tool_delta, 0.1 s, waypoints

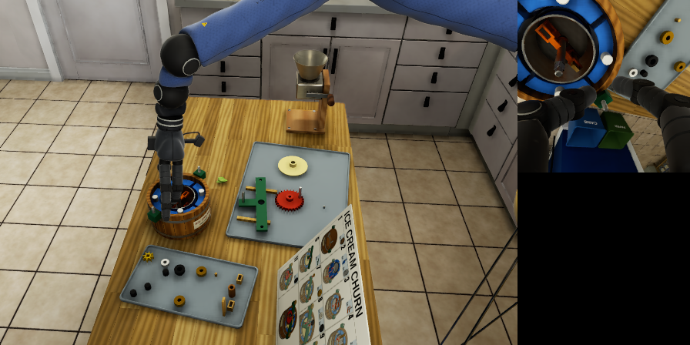R -221 802 801, -11 95 -29, 32 -24 -92, 52, tips 0 -20 177, 15 19 178, -15 90 178. Base. Camera 947, 1 67 74, 100 -1 0

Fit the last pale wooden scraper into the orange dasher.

R515610527498505478499t500500500i500500500m500500500 B500500500
